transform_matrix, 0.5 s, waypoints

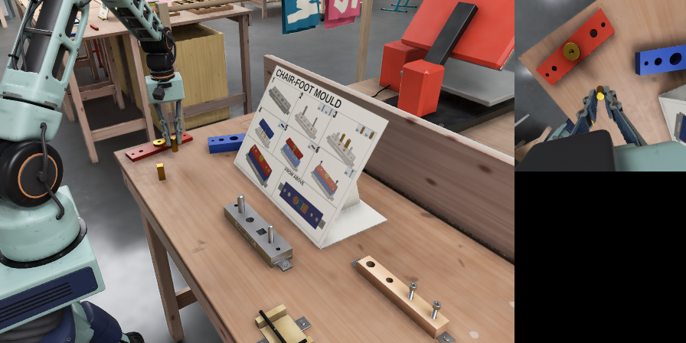R 411 364 959, 0 0 -100, 97 -25 0, 16. Base. Camera 83 -696 1506, 42 74 -53, 86 -52 -4
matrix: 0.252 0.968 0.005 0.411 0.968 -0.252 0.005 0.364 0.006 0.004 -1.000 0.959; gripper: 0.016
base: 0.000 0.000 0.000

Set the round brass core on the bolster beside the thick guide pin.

matrix: 0.251 0.968 0.001 0.421 0.968 -0.251 0.002 0.178 0.003 0.001 -1.000 1.010; gripper: 0.000
